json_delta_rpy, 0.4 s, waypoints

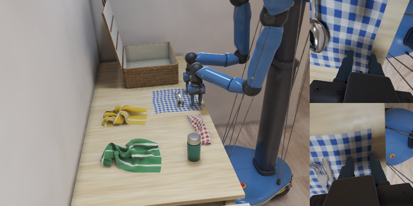R 352 -205 19, 0 0 -100, -100 0 0, 34. L 354 -36 18, 0 0 -100, -100 0 0, 34. Base. Camera 675 1417 926, -4 -86 -52, -99 9 -6

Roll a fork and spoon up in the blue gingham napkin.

{"right": {"position": {"x": 0.3, "y": -0.1, "z": -4.3}, "rotation": {"roll": 0.0, "pitch": -0.1, "yaw": 0.0}}, "left": {"position": {"x": 1.3, "y": -0.9, "z": -4.6}, "rotation": {"roll": -0.1, "pitch": -0.1, "yaw": 0.0}}, "base": {"forward": -0.2, "left": 0.5, "turn_left": 0.0}}
